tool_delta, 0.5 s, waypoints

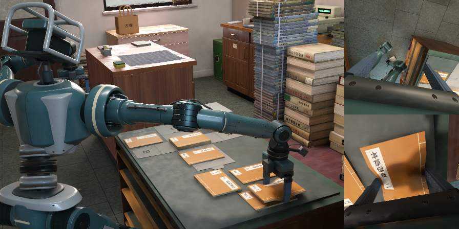R 306 698 1148, -1 100 0, 34 1 -94, 103. L -470 501 1716, 0 100 0, 94 0 35, 110. Base. Camera 726, -2 34 94, 100 5 0

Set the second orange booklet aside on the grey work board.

R509471472500500500499 L500500500 B500500500
